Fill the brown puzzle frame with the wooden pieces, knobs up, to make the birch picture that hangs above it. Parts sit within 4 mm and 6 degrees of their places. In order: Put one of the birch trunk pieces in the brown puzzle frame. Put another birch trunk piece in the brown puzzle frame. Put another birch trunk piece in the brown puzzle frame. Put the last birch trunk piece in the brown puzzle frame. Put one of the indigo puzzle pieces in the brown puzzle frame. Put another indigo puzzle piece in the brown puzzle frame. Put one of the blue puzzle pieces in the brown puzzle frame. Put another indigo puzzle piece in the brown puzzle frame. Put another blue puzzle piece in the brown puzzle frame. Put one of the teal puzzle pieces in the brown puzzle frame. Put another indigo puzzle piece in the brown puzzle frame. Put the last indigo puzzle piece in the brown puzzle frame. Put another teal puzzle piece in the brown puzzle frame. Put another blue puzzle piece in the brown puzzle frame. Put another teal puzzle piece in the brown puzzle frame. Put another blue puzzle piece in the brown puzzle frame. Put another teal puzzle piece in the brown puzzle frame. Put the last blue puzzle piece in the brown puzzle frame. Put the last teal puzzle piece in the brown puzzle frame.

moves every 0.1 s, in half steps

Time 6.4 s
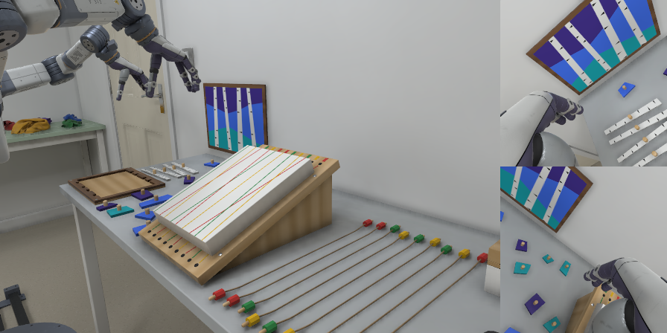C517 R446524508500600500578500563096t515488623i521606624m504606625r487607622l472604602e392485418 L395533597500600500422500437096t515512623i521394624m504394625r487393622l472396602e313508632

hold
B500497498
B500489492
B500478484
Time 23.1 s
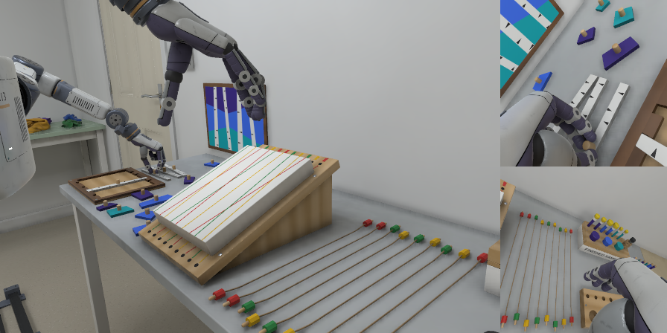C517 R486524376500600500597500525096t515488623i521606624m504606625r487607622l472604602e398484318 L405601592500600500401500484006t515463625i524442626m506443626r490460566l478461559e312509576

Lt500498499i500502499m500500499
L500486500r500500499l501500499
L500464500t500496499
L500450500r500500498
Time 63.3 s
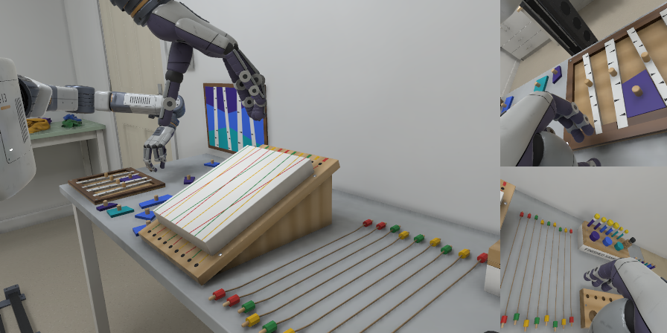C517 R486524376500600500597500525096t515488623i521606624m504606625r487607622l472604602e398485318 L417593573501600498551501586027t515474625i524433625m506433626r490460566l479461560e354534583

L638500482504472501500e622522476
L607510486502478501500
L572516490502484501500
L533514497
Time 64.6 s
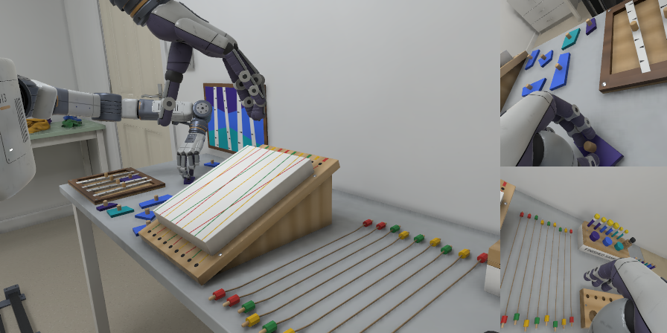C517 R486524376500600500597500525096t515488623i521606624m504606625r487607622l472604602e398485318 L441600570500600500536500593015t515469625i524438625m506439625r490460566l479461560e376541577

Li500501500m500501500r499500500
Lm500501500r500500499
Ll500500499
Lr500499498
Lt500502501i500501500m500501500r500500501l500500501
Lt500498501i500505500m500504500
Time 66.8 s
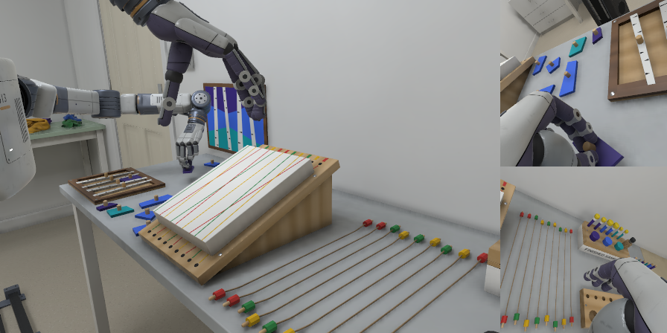C517 R486524376500600500597500525096t515488623i521606624m504606625r487607622l472604602e398485318 L440591570500600500535500594005t515464625i524444626m506444625r490460564l478461558e375538578

L465500509500466500500
L432500518500434500500e376474531
L408500526500408500500
L391500531500390500500
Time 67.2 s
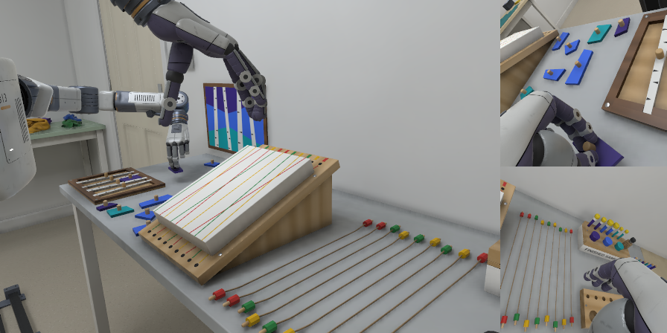C517 R486524376500600500597500525096t515488623i521606624m504606625r487607622l472604602e398485318 L427592574499600501487499599005t515464625i524444626m506444625r490460564l478461558e354534583

L389498530500388500500
L390498528499386502500
L390498528499388502500e340400454
L390500528499390502500e362400439
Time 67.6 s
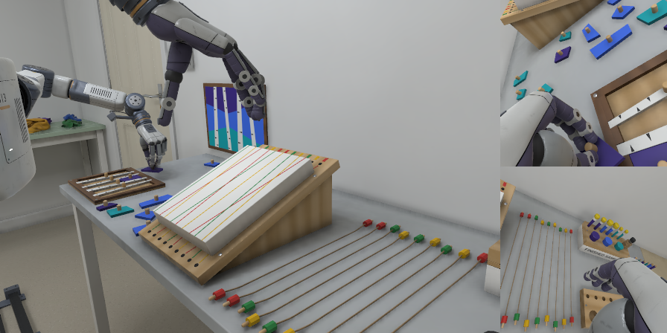C517 R486524376500600500597500525096t515488623i521606624m504606625r487607622l472604602e398485318 L405591580497600500422498563005t515464625i524444626m506444625r490460564l478461558e320516580

L391498531500388500500
L391500531499388502500
L398498529498394499500
L420504522500418500500
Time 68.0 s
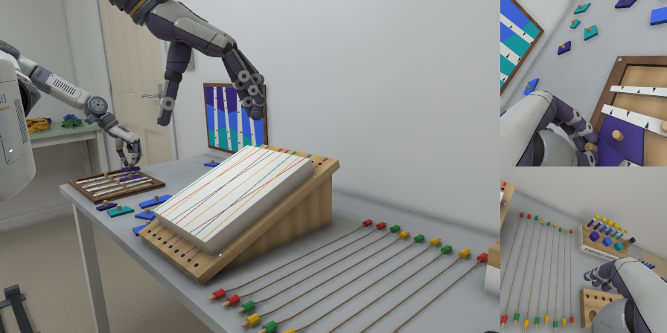C517 R486524376500600500597500525096t515488623i521606624m504606625r487607622l472604602e398485318 L384591585498600497400498493005t515464625i524444626m506445625r490460564l478461558e301496566

L447508517500444500500
L476508508500472500500
L492504505
hold
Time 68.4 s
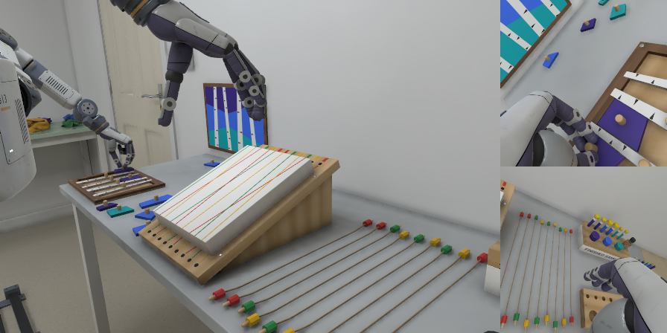C517 R486524376500600500597500525096t515488623i521606624m504606625r487607622l472604602e398485318 L379592587499600497403498475005t515464625i524444626m506445625r490460564l478461558e302486562

hold
hold
hold
L502504501504498508500
L503506499507498515500
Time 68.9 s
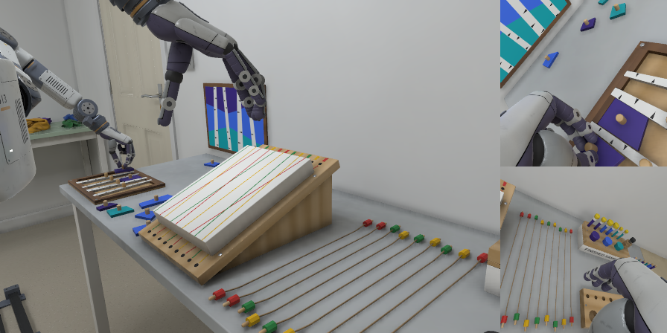C517 R486524376500600500597500525096t515488623i521606624m504606625r487607622l472604602e398485318 L379593587497600497403497475005t515464625i524444626m506445625r490460564l478461558e304485563

L505510498508498520500
L508510496508498518500
L506512496508498518500
L504514495506498513500
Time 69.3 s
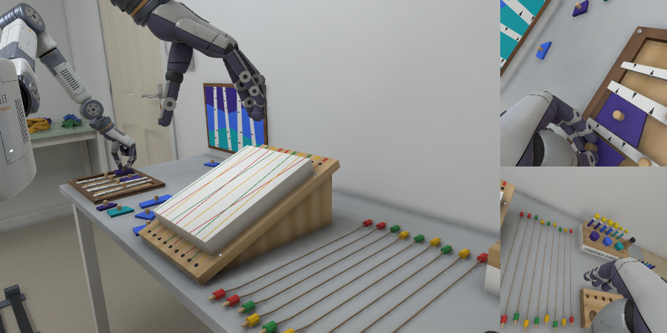C517 R486524376500600500597500525096t515488623i521606624m504606625r487607622l472604602e398485318 L380594587485599503405486473005t515464625i524444626m506445625r490460564l478461558e329471565

L503512497502500507500
L503508499
L502506501499500497500
L499504502498500493500
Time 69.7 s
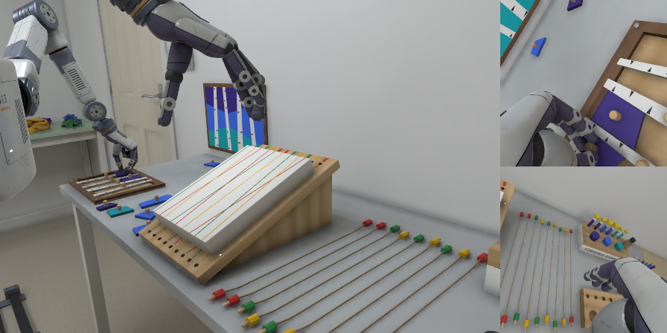C517 R486524376500600500597500525096t515488623i521606624m504606625r487607622l472604602e398485318 L380596586482598504405484473005t515464625i524444626m506445625r490460564l478461558e336470565

L497506503496500488500
L495508502494500487500
L493512502493500489500
L496510501496500492500
